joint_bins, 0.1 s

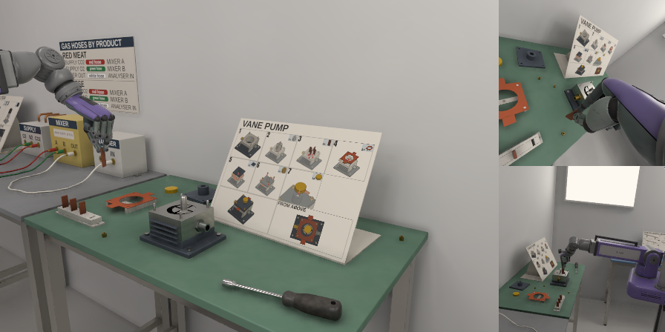R joints -18 95 10 -33 -80 67, 597 82 1037, -2 0 -100, 68 -74 -1, 0, tips 16 42 122, 16 57 121, 7 33 71, -8 28 65, -17 31 56. Torso joints 699. Base. Camera 193 -888 1235, 67 70 -25, 72 -69 -1

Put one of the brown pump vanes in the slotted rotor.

141 128 127 142 143 98 0 128 128 128 128 128 128 128 128 128 128 128 128 128 128 128 128 128 128 128
